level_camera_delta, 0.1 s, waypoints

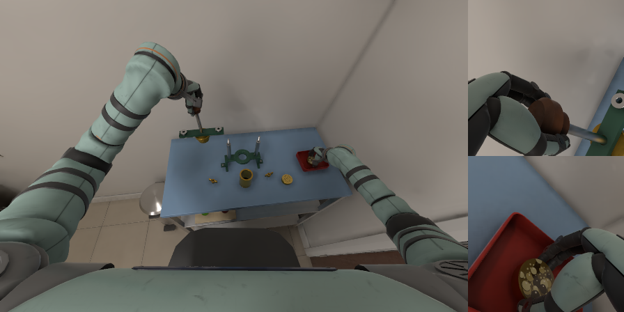R 397 663 431, 0 100 0, 4 0 100, 45, tips 13 8 105, 20 66 105, 6 66 105. L -122 318 400, -6 99 10, -24 9 -97, 28, tips 13 -18 105, 20 -59 105, 5 -58 105. Base. Camera 684, 0 82 57, 100 0 0

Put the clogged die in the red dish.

R500500499500501500499t500500500i500501500m500501500 L500498499500500499484t501489498i499506498m500504498 B500500500
